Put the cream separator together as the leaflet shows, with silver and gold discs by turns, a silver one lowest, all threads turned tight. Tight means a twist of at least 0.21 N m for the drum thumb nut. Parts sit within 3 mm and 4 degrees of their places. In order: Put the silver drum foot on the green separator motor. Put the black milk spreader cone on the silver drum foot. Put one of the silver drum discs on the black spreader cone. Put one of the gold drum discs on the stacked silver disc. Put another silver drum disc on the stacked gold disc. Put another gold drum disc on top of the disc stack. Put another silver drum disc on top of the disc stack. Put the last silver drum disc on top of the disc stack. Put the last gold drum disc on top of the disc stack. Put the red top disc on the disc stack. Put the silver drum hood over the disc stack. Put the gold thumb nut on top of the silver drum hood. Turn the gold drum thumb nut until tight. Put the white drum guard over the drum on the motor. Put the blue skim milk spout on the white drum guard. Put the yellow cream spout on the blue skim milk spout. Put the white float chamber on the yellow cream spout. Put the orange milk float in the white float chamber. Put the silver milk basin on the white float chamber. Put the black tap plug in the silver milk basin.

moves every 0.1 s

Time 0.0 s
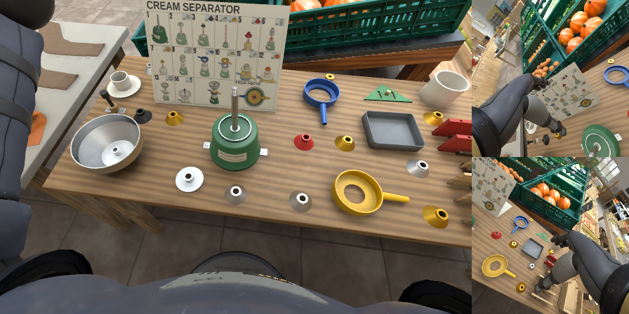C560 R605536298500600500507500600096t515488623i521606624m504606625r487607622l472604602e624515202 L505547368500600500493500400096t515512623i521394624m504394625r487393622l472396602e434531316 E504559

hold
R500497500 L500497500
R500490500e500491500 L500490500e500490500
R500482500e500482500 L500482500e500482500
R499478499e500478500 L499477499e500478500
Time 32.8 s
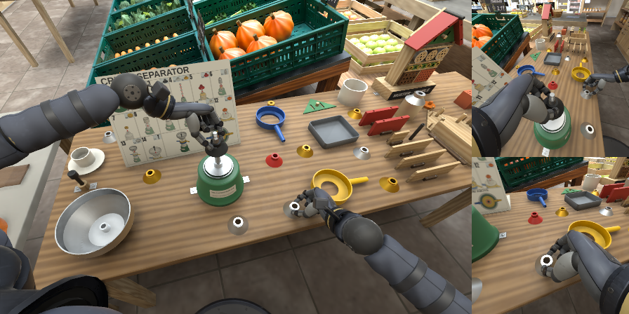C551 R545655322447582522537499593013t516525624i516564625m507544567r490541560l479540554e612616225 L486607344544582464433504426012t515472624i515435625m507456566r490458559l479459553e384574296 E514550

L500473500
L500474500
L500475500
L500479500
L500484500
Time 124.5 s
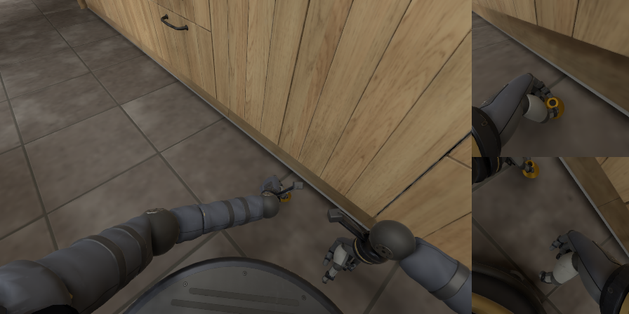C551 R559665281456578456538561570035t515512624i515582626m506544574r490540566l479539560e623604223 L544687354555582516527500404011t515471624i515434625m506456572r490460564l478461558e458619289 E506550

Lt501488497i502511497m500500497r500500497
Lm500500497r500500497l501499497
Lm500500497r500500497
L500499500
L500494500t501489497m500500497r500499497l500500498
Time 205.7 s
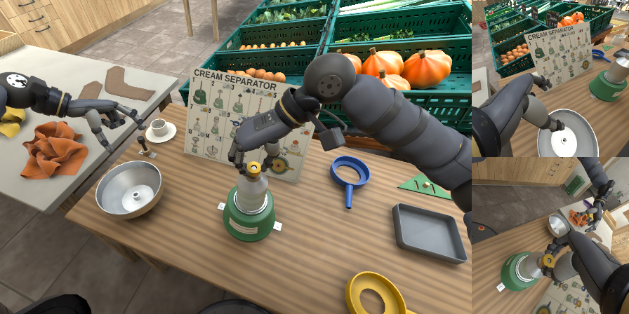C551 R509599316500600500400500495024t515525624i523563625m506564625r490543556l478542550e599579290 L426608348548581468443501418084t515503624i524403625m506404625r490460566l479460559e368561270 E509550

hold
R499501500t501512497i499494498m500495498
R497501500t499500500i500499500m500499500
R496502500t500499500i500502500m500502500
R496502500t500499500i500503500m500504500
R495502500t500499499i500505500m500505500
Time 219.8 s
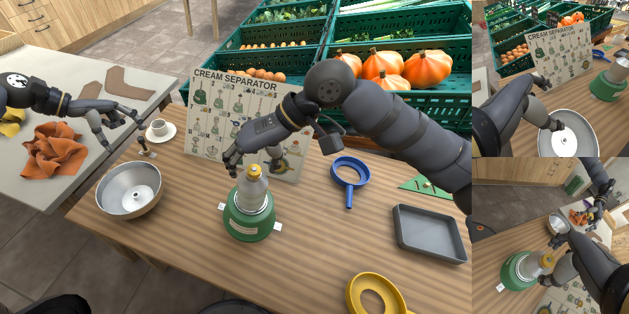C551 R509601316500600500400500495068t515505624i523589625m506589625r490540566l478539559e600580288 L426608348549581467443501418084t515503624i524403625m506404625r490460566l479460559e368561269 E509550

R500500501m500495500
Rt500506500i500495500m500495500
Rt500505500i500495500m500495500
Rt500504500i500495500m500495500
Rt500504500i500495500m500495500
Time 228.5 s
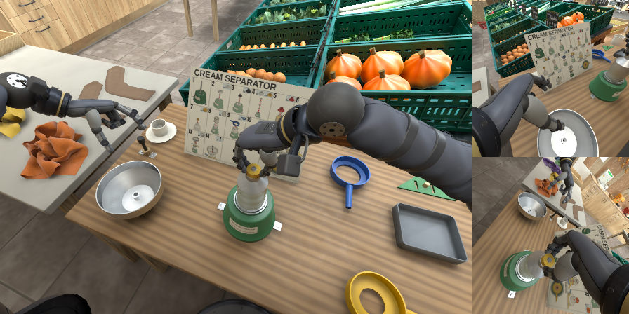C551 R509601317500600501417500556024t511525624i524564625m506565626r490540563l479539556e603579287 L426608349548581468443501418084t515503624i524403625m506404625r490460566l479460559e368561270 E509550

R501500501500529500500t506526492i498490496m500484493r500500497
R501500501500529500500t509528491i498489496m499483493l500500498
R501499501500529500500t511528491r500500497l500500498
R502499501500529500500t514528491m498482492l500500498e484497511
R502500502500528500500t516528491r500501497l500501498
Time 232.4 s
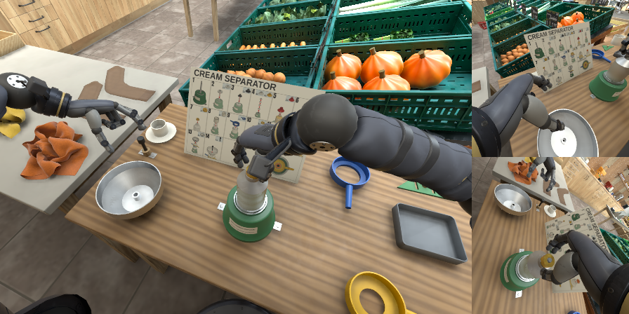C551 R508601316500600500429500570044t515517624i524577625m506577625r490540566l478539559e601579288 L426608348548581467443501418084t515503624i524403625m506404625r490460566l479460559e368561269 E509550

R499500499500467500500
R499500499500467500500
R499500500500467500500
R499500499500467500500 L500500500
R499500499500469500500
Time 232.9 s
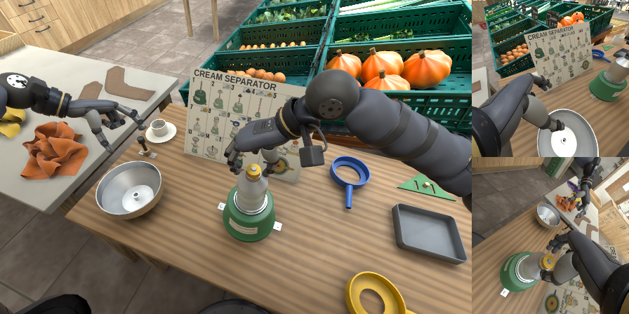C551 R508601316500600500401500517046t515516624i524577625m506577625r490540566l478539559e602579288 L426608348548581468443501418084t515503624i524403625m506404625r490460566l479460559e368561269 E509550

R499499499500476500500
R500500500500484500500
R500500500500492500500
hold
hold
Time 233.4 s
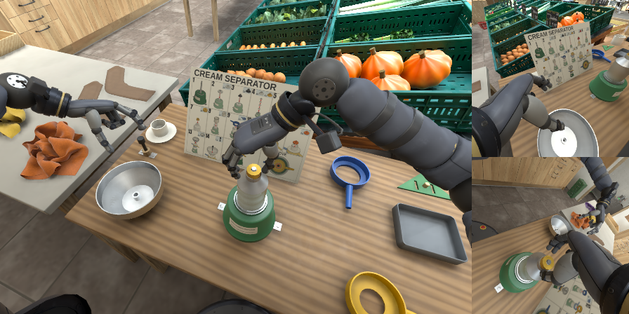C551 R507601316500600500400500490046t515516624i524577625m506577625r490540566l478539559e598579290 L426608348548581468443501418084t515503624i524403625m506404625r490460566l479460559e368561269 E509550

hold
hold
R503500500t500505500i500495500m500496500
R505500501
Ri500495500m500496500
Rt500503500i500495500m500496500
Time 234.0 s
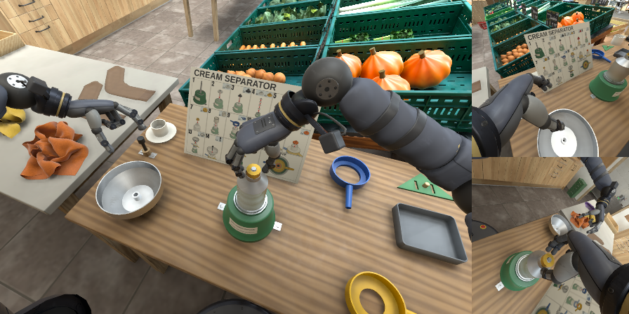C551 R509601316500600500400500491037t515521624i524572625m506573625r490540566l478539559e599579289 L426608348548581468443501418084t515503624i524403625m506404625r490460566l479460559e368561269 E509550

Rt500503500i500495500m500496500
Rt500503500i500495500m500496500
Rt500503500i500495500m500496500
Rt500503500i500495500m500496500
Rt500499500i500495500m500496500
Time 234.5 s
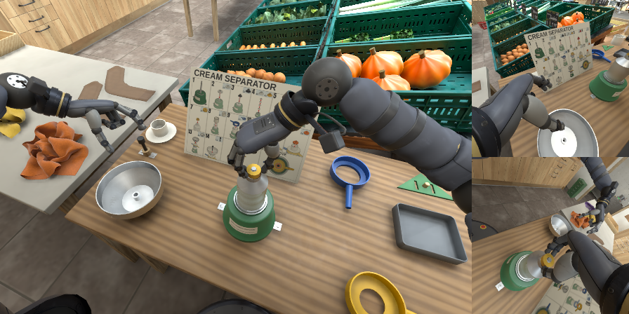C551 R509601316500600500400500491027t515523624i524565626m506567625r490540566l478539559e599579289 L426608348548581468443501418084t515503624i524403625m506404625r490460566l479460559e368561269 E509550

R500500500t500498500i499500500m500496500
Rt500501500i500498499m500501500
Rt501514498i499493498m500496498r500500499l501501499
Rt502525494i499488496m500491496r500500497l501501497
Rt502527491i498486495m500488495
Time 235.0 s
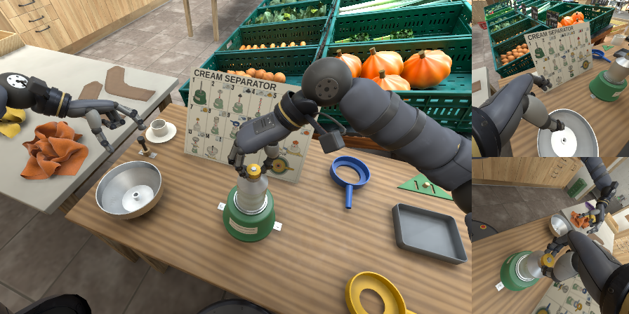C551 R509601316500600500400500491024t516525624i524564625m506565625r490540564l479540557e599579289 L426608348548581468443501418084t515503624i524403625m506404625r490460566l479460559e368561269 E509550

Rt502527491i497484495m499487495r500500497l501500497
R501500500t502529489i497482494m499486494r500500497
Rt502530489l500500498
Rr500500497l500500498
Rl500500498
Rr500501497l500501498
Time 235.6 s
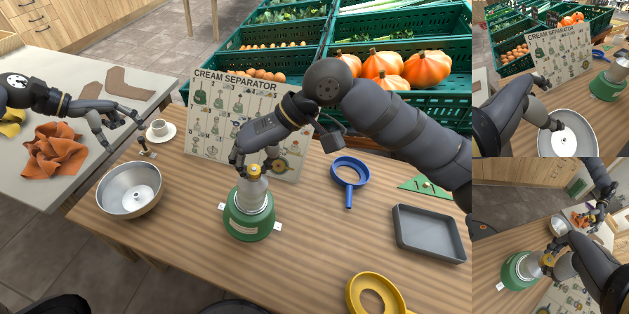C551 R509601316500600500400500491023t516526624i525564625m506565624r491540559l479540553e600579289 L426608348549581468443501418084t515503624i524403625m506404625r490460566l479460559e368561269 E509550

R500500500500502500500
R500500500500505500500
R501500500500510500500r499501499l500501499
R501500500500514500500
R500500499500514500500
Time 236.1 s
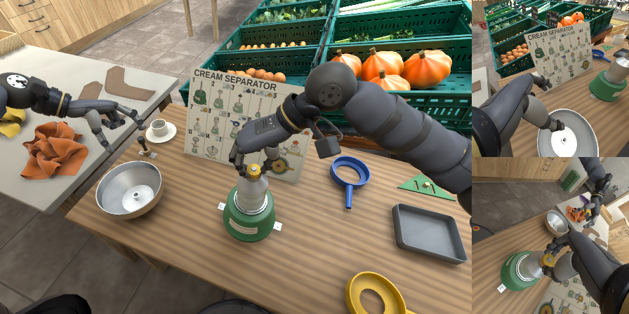C551 R509601316500600500400500504023t513526624i525563625m506565625r490541557l478541552e601579288 L426608348549581468443501418084t515503624i524403625m506404625r490460566l479460559e368561269 E509550

R500500499500512500500t505529489m500485494r500501499
R501500500500508500500t507526491i497485495m500487495l500501499
Rt509528490m500485494r500501499
Rt510529490i496484494r500501499
hold
hold
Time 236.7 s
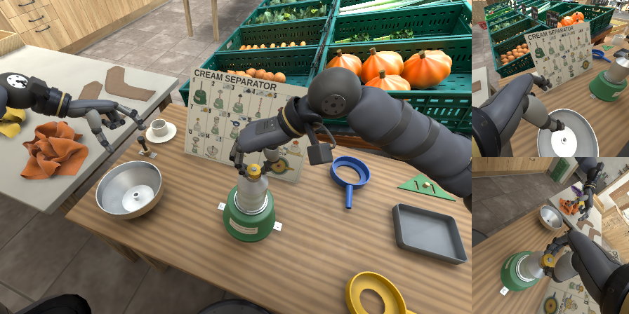C551 R509601316500600500401500516022t511526624i524562625m507566625r490543556l478542551e603579287 L426608348549581468443501418084t515503624i524403625m506404625r490460566l479460559e368561269 E509550

R501500500500503500500
R501500500500507500500t511530489
R501500499500512500500
R500500499500516500500
R500500499500514500500t513530489m498483493
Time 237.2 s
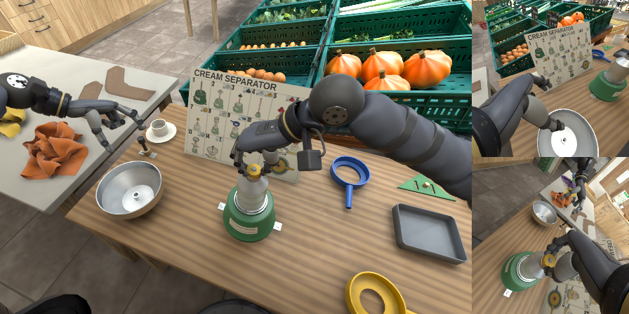C551 R509601316500600500406500533022t509526624i524561625m507566625r490543555l478542551e604579286 L426608348549581468443501418084t515503624i524403625m506404625r490460566l479460559e368561269 E509550

R501500500500510500500
R501500500500506500500
Rt516530489
hold
Rt517530489
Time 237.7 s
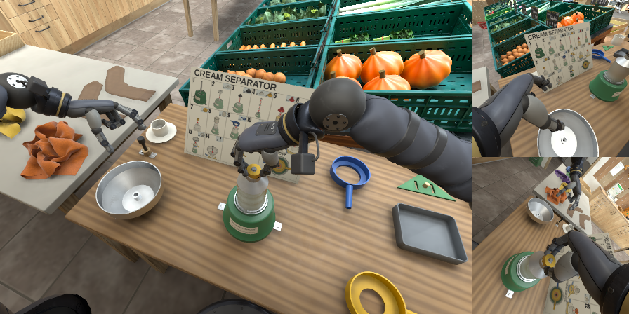C551 R509601315499600500408499539022t510526624i524561625m506566625r490543555l478542551e604579286 L426608348549581468443501418084t515503624i524403625m506404625r490460566l479460559e368561269 E509550

hold
hold
R501499500t509516496i498492497m500491497
Rt499500500i500499500m500499500
Rt500499500i500501500m500501500
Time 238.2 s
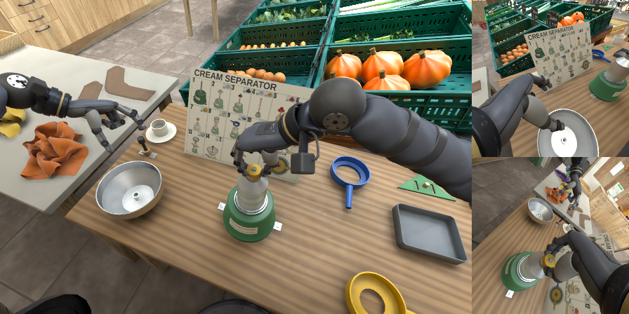C551 R509601315500600500408500539024t509525624i524562625m506568626r490543555l478542551e604579286 L426608348549581468443501418084t515503624i524403625m506404625r490460566l479460559e368561269 E509550

R501499500t500497500i500503500m500502500
Rt501497500i500504500m500503500
R501498500t502493500i500510500m500507500r500499502l500499501
R500494500t503491500i500516499m500511499r500498506l501497503
R501488500500501499500t504493501i499512500m500507500r500499504l501498506
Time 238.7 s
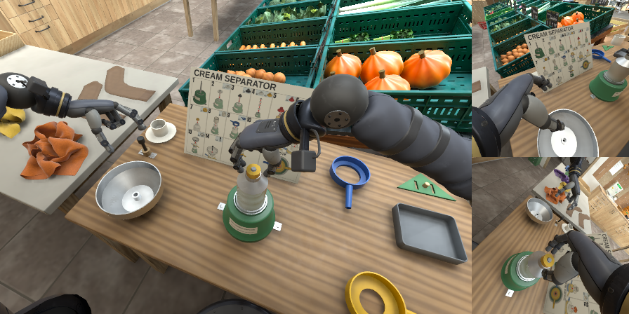C551 R509599315500600500408500540045t512517624i525576625m506578625r490541559l478540553e604578286 L426608348548581468443501418084t515503624i524403625m506404625r490460566l479460559e368561269 E509550

R506482500500503499500t503497500i499505500m500503500r500498504l500499504e503486502
R515478501500507500500r500499505l500500502e512484496
R532482502500511501500t501500500l500500502
R547488504500515500500r500501503
R554495504500517500500r500500502l500500502
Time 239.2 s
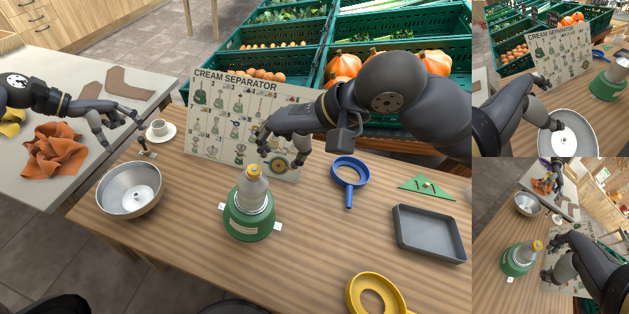C551 R524591317500600500418500557048t514515624i524578625m506579626r490540565l478540557e613572280 L426608348549581467443501418084t515503624i524403625m506404625r490460566l479460559e368561269 E509550

R554500504500518500500l500500502
R551504504500518500500
R549505505499518499500l501499501
R548506504499518499500
R548507504500519500500
